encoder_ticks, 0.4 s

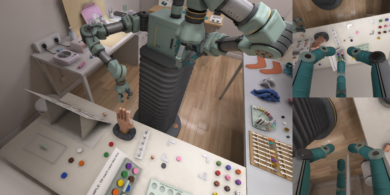R joints 89 23 -115 112 -119 78 -73, 393 -78 106, -8 2 -100, 76 -64 -7, 32, tips 0 -24 147, 21 12 147, -21 12 147. L joints 132 48 -89 105 -111 146 131, 375 252 539, 0 0 -100, -57 82 0, 27, tips 0 22 147, 19 -11 147, -19 -11 146. Torso joints 434. Base. Camera 839 436 844, -55 -40 -73, -64 77 6
3056,2314,738,3325,699,2934,1223,32,0,-24,147,21,12,147,-21,12,147,3546,2592,1031,3238,780,3707,3538,27,0,22,147,19,-11,147,-19,-11,146,434,0,0,2048

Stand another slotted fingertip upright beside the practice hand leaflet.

2909,2504,886,3146,938,2798,1144,32,0,-24,147,21,13,147,-21,13,147,3547,2593,1031,3239,780,3708,3538,28,0,22,147,19,-11,147,-19,-11,147,434,0,0,2048
